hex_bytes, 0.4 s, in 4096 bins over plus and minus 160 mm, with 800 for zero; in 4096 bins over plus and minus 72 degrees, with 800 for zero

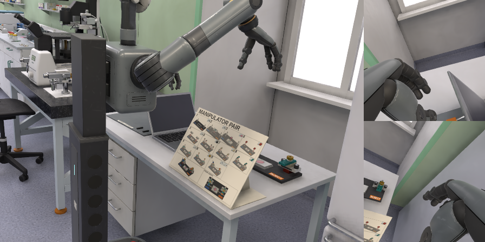R 263 184 1212, 0 100 0, 96 0 29, 96, tips 17 -13 122, 29 106 123, 6 107 125, -18 107 121. L -8 485 2139, 25 94 -25, -68 -2 -73, 29, tips 17 -24 124, 26 -70 125, 6 -70 125, -13 -40 66. Base. Camera 715, 2 31 95, 100 -7 0

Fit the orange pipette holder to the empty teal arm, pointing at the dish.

80080080080080080000080080080080080080080080080080080080074B7F3C697B9994899B1B800800800800800800800800800800800800800800800
